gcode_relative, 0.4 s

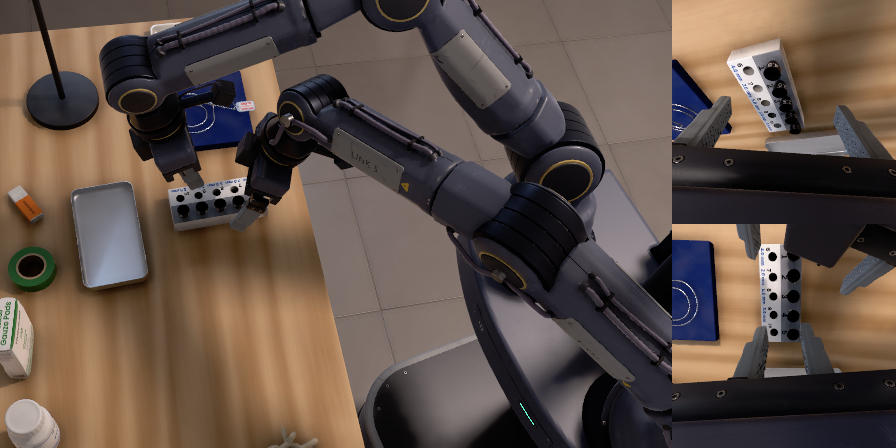R 497 -400 966, -26 2 -97, 7 100 0, 31. L 428 -370 921, 31 -17 -93, 48 88 0, 102. Camera 665 220 1941, -28 -42 -86, -91 39 11

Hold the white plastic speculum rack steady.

T1 G91 G1 X-16.5 Y7.7 Z-24.7 A-0.1 B0.2 C-2.2 S31.1
T2 G91 G1 X-30.6 Y-14.1 Z-15.4 A-0.1 B0.6 C13.8 S86.0
